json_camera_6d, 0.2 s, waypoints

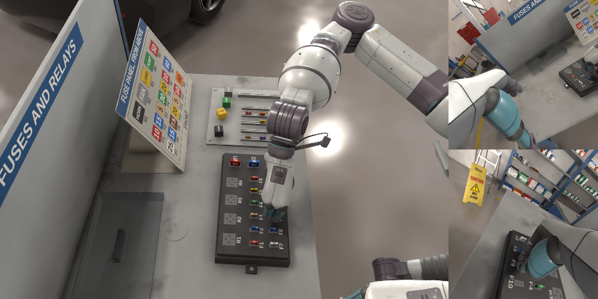R 130 167 953, -3 66 75, -29 71 -64, 0, tips 21 48 152, 25 66 155, 9 56 78. L 236 273 578, -1 63 77, 100 4 -1, 119, tips 22 14 152, 30 -130 154, 6 -130 154. Camera 905, 1 -63 -77
{"right": {"position": [0.130, 0.167, 0.953], "rotation": [0.957, 0.234, -0.173, -0.290, 0.713, -0.639], "gripper": 0.000, "thumb": [0.021, 0.048, 0.152], "index": [0.025, 0.066, 0.155], "middle": [0.009, 0.056, 0.078]}, "left": {"position": [0.236, 0.273, 0.578], "rotation": [0.037, -0.774, 0.632, 0.999, 0.038, -0.012], "gripper": 0.119, "thumb": [0.022, 0.014, 0.152], "index": [0.030, -0.130, 0.154], "middle": [0.006, -0.130, 0.154]}}

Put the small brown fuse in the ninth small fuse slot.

{"right": {"position": [0.129, 0.172, 0.963], "rotation": [0.957, 0.234, -0.174, -0.290, 0.716, -0.635], "gripper": 0.000, "thumb": [0.026, 0.074, 0.141], "index": [0.030, 0.040, 0.142], "middle": [0.009, 0.056, 0.079]}, "left": {"position": [0.236, 0.273, 0.578], "rotation": [0.036, -0.774, 0.632, 0.999, 0.037, -0.012], "gripper": 0.119, "thumb": [0.022, 0.014, 0.152], "index": [0.030, -0.130, 0.154], "middle": [0.006, -0.130, 0.154]}}
